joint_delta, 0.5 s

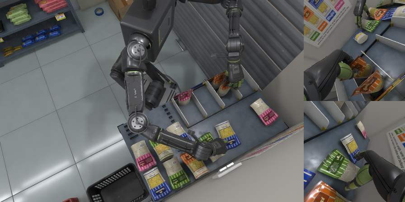R joints 57 61 -60 70 103 -57 -65, 554 -408 54, 15 -9 -98, 55 83 1, 95, tips 15 -9 124, 24 102 125, 7 102 125, -10 40 66, -21 39 59. L joints 85 21 -91 94 68 -55 27, 499 -52 118, 1 2 -100, -62 79 1, 2, tips 19 -37 125, 21 -55 125, 4 -53 124, -12 -85 121, -28 -88 109. Torso joints 459. Base. Camera 388 -696 1170, -20 33 -92, 91 42 -4

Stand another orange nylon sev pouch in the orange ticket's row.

R467482503474505527469501t500500500i500500500m500499500r500500499l500500500 L490503497491518515449498t500497499i500503499m500501500r500500500l500500500 B500500500
